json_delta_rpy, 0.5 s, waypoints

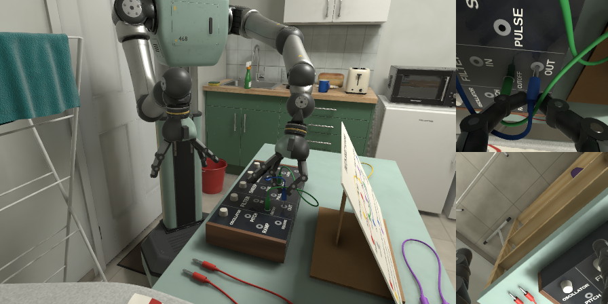R 570 -235 952, 0 -1 -100, 0 100 -1, 126, tips 0 -76 145, 23 103 129, 0 74 147, -23 103 129. L 756 -9 914, 26 -36 -89, 77 63 -3, 6, tips 0 13 144, 23 -94 136, 0 -11 146, -23 -95 136. Base. Camera 1259 -475 1281, -81 46 -36, 49 87 1

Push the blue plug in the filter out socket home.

{"right": {"position": {"x": 0.1, "y": 0.2, "z": 0.0}, "thumb": {"thumb_x": 0.0, "thumb_y": 0.3, "thumb_z": 0.1}, "index": {"index_x": 0.0, "index_y": -0.5, "index_z": 0.3}, "ring": {"ring_x": 0.0, "ring_y": -0.5, "ring_z": 0.3}}, "left": {"position": {"x": -2.1, "y": 4.3, "z": -3.8}, "rotation": {"roll": 0.1, "pitch": 0.2, "yaw": 0.2}, "grip": 0.00, "thumb": {"thumb_x": 0.0, "thumb_y": -11.9, "thumb_z": -5.0}, "index": {"index_x": 0.0, "index_y": 13.9, "index_z": 8.2}, "middle": {"middle_x": 0.0, "middle_y": 22.9, "middle_z": -10.9}, "ring": {"ring_x": 0.0, "ring_y": 10.0, "ring_z": 6.5}}, "base": {"forward": 0.2, "left": 0.1, "turn_left": 0.0}}
